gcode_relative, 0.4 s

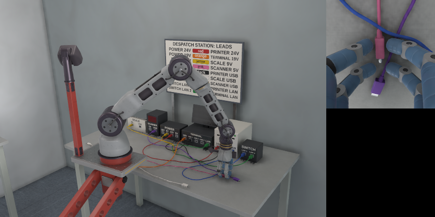R 540 -483 816, 0 1 -100, 100 9 0, 16, tips 19 -16 146, 18 15 145, -18 15 146, -18 -14 145. Base. Camera -838 -1025 1661, 80 52 -31, 54 -84 -4

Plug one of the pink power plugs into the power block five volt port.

G91 G1 X-2.7 Y28.9 Z-1.5 A0.0 B0.0 C0.0 S20.9
